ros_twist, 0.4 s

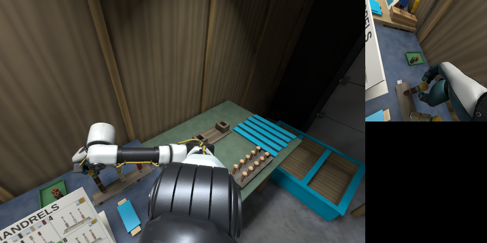R 424 -376 1003, 0 -1 -100, 100 1 0, 28, tips 15 25 124, 24 69 125, 7 69 125, -10 41 63, -22 41 57. Base. Head -79 40. Camera 7 -90 1559, 15 -75 -64, -98 -20 0

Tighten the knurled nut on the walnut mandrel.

twist: {linear: {x: 0.000, y: 0.000, z: -0.001}, angular: {x: 0.00, y: 0.01, z: 1.51}}
gripper: {position: 0.028}
thumb: {thumb_x: 0.000, thumb_y: 0.000, thumb_z: 0.000}
index: {index_x: 0.000, index_y: 0.000, index_z: 0.000}
middle: {middle_x: 0.000, middle_y: 0.000, middle_z: 0.000}
ring: {ring_x: 0.000, ring_y: 0.000, ring_z: 0.006}
little: {little_x: 0.003, little_y: -0.003, little_z: 0.005}
cmd_vel: {linear: {x: 0.000, y: 0.000}, angular: {z: 0.000}}
head: {pan: 0.00, tilt: 0.00}
